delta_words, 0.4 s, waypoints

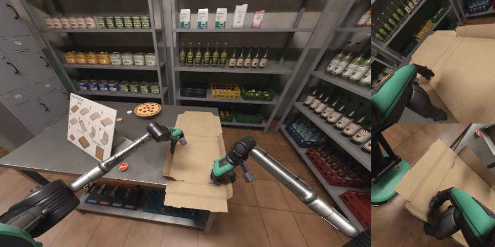R 174 541 282, 35 93 -4, -93 36 9, 41, tips 15 19 124, 24 75 125, 6 75 126, -9 40 66, -21 39 59. L -47 491 457, 2 99 10, -44 10 -89, 88, tips 15 5 124, 24 -98 126, 6 -98 126, -10 -40 66, -21 -39 59. Base. Head 7 35. Camera 1418, 0 61 79, 100 0 0

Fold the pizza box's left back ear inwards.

R right 2 down 10 near 1 tipright 1 open 10t500500500i501520501m501500500r500500500l500500500 L left 10 down 2 near 29 tipnear 5 cw 36 tipleft 7 close 1t500500500i500501500m500500500r500500500l500500500 B500500500
